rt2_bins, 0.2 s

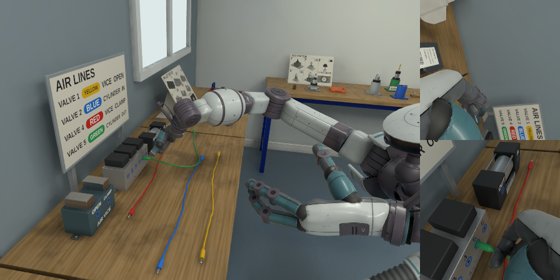R 958 -391 99, 58 28 -77, -6 -92 -38, 8, tips 24 38 133, 27 78 136, 9 54 93. L 640 219 393, 34 -93 16, -87 -24 43, 119, tips 21 13 152, 30 -130 154, 6 -130 154. Base. Camera 829 668 657, -9 -91 -41, -100 8 5

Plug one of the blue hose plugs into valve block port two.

0 121 161 128 123 123 155 239 128 128 128 128 128 128 128 128 128 128 128 128 128 128 128 0 128 128 128 128 128 128 128 128 128 128 128 128
